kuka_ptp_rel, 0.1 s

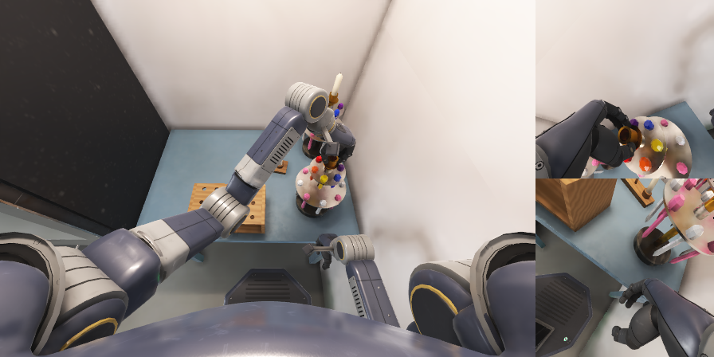R joints -4 -34 1 116 0 -69 4, 213 -191 63, -42 1 -91, 91 0 -42, 41, tips 15 19 124, 24 75 126, 7 74 125, -10 40 66, -22 39 60. L joints -31 50 -13 72 30 -88 -27, 452 -193 315, 0 0 -100, -22 97 0, 24, tips 15 -28 124, 24 -67 125, 6 -67 125, -10 -41 57, -21 -41 52. Torso joints 700. Base. Head 0 59. Camera 101 -1 786, 52 0 -86, 0 -100 0

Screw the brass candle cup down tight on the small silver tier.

R: GRIP(40.7)
L: PTP_REL {A1 0.33, A2 4.09, A3 -0.49, A4 -7.72, A5 5.49, A6 -2.96, A7 -12.23}
L: GRIP(9.1)
L: SET_ring({ring_x -0.9, ring_y -0.8, ring_z -0.6})
